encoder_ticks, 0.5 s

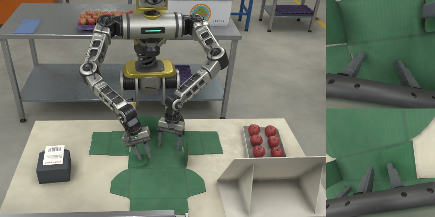R joints 67 19 -81 56 78 -57 41, 598 -80 31, 23 31 -92, -8 -94 -34, 32. L joints 83 13 -115 72 82 -53 41, 523 37 17, 20 -9 -98, -42 -91 0, 74. Torso joints 421. Base. Camera 1730 -168 1062, -81 12 -57, 12 99 3
2806,2261,1130,2682,2938,1397,2513,32,2992,2192,740,2870,2983,1449,2514,74,421,0,0,2048

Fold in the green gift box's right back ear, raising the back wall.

2868,2314,1090,2771,2828,1342,2603,32,2971,2185,732,2849,2982,1456,2505,75,420,0,0,2048
